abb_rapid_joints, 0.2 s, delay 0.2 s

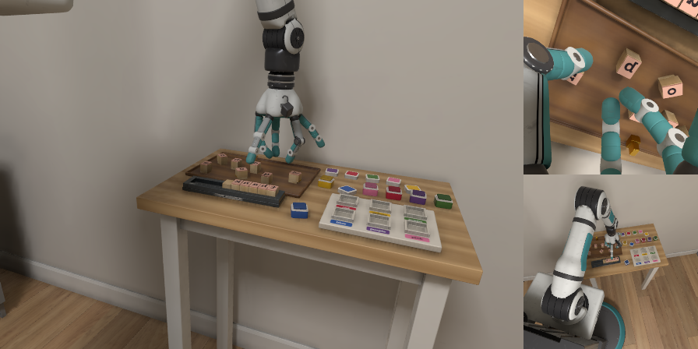R joints 1 59 94 -2 27 -87, 602 -12 81, -1 -1 -100, 4 100 -1, 32, tips 0 -39 146, 112 -36 129, 9 13 146, -10 13 146, -112 -36 129. Torso joints 863. Base. Camera 18 -550 328, 66 66 -36, 72 -69 4
MoveAbsJ [1.0,59.5,93.6,-1.7,27.2,-87.0], vmax, fine, tool0;
g_MoveTo 31.6;
Set_thumb [0.0,-38.6,146.2];
Set_index [111.9,-36.5,129.1];
Set_middle [9.4,13.5,146.5];
Set_ring [-9.5,13.5,146.3];
Set_little [-111.9,-36.5,129.1];
Set_torso [863.4];
Set_base [0.0,0.0,0.0];

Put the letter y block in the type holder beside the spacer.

MoveAbsJ [2.1,65.3,83.4,-1.0,31.0,-107.7], vmax, fine, tool0;
g_MoveTo 31.4;
Set_thumb [0.0,-38.4,146.2];
Set_index [111.5,-36.0,129.6];
Set_middle [9.4,13.3,146.5];
Set_ring [-9.5,14.0,146.3];
Set_little [-111.5,-36.0,129.6];
Set_base [0.1,0.1,0.0];
